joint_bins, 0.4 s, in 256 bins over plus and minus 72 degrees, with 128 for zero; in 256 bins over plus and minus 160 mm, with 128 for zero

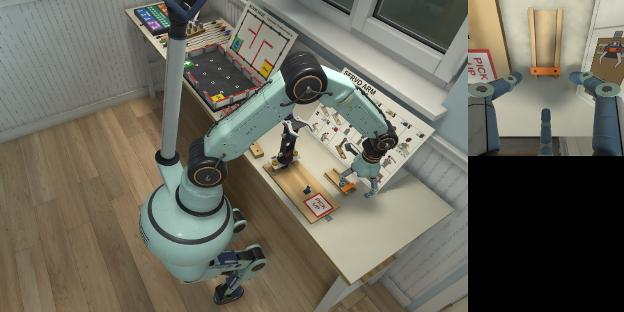R joints 20 25 97 6 47 0, 465 -171 813, 0 1 -100, 92 -40 0, 86, tips 0 -51 146, 44 25 147, -44 25 147. Torso joints 146. Base. Camera -239 -599 1734, 29 59 -75, 91 -42 2

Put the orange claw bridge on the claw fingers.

128 132 129 128 122 128 155 128 128 128 128 128 128 128 128 128 128 128 128 128
